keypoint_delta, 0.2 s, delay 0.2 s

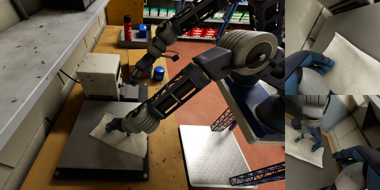R 17 387 427, -13 98 -12, -72 -18 -67, 81, tips 13 -11 103, 18 89 104, 3 90 105, -11 90 102. L -74 540 256, -3 100 -3, 93 2 -36, 70, tips 13 2 104, 18 -81 105, 3 -80 106, -11 -81 102. Camera 618, 4 75 66, 100 -5 0

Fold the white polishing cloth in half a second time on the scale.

R500500500t500500500i500500500m500500500r500500500 L500508500t500500500i500500500m500500499r500500500
